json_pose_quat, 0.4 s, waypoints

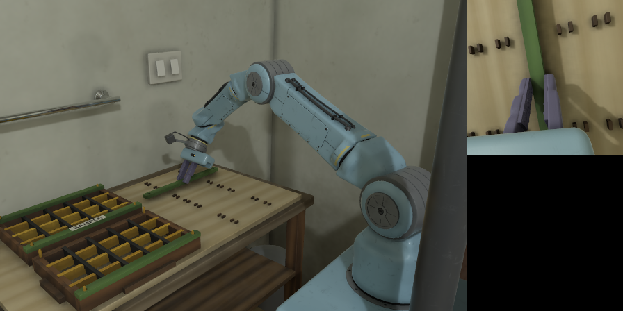R 702 -13 40, -1 61 -79, 100 2 0, 16. Base. Camera -173 700 500, 64 -69 -33, -73 -68 -1
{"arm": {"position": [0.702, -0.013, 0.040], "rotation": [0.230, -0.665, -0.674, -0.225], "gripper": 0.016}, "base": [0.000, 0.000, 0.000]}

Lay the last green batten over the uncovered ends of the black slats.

{"arm": {"position": [0.689, 0.016, 0.100], "rotation": [0.227, -0.664, -0.675, -0.227], "gripper": 0.000}, "base": [0.000, 0.001, 0.000]}
